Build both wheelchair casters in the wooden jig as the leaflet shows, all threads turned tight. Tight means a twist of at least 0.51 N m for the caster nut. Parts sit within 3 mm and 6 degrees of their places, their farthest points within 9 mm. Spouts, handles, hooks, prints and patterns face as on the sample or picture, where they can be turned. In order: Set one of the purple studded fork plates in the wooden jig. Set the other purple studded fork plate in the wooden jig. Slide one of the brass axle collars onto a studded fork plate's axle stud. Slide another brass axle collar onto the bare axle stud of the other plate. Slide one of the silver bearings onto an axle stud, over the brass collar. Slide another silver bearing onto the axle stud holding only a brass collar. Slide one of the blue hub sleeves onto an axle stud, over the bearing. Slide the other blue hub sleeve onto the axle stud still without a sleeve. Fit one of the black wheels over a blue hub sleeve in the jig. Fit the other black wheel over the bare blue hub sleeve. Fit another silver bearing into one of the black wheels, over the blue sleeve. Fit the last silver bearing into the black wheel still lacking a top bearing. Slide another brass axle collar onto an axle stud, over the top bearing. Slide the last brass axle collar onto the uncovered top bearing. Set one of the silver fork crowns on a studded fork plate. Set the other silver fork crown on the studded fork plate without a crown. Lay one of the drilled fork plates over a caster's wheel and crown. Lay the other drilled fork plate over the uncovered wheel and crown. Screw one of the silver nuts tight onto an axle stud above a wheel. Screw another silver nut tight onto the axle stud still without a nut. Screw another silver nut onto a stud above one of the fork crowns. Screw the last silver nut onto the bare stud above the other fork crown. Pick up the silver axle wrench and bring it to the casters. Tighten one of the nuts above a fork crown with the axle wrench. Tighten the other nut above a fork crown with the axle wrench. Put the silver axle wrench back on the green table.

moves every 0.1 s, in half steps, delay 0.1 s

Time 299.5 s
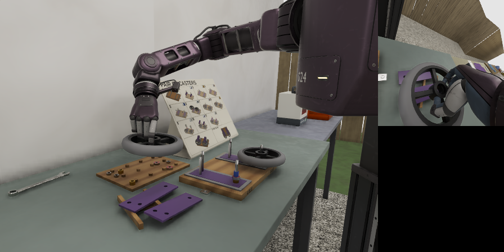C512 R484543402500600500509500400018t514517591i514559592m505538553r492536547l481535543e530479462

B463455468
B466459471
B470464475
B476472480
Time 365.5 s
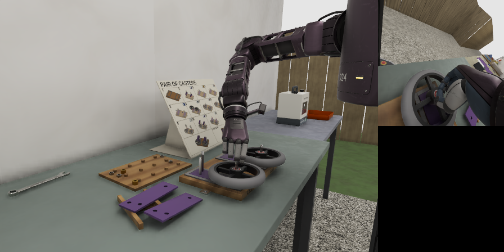C512 R537558406500600500490500400000t515532591i516543592m505537562r492534555l482533550e558483484

R500514498t500502499
R500512498t500502498i500496498m500500499r500500499l500500499
R500512500m500500498r500500498l500500498
R498514500
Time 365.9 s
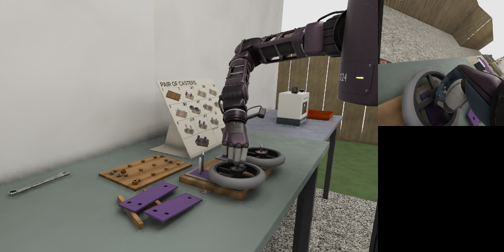C512 R537561405500600500490500400000t514533590i516543592m505537559r492534555l482533550e557485483

R498514502m500500499r500500498l500500498
R500514502r500500498l500500498
R500514502r500500498
R500516502m500499502l501501499
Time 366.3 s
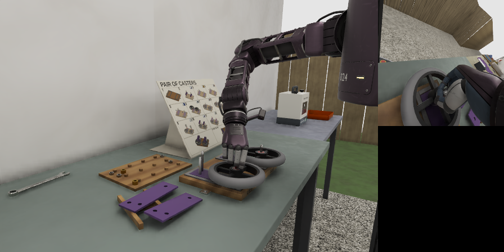C512 R537562405499600500491500400000t515533590i516542592m505538555r492534552l482533547e557485483

Rr500501499
R500512504
R500506504i501498498
R500498504
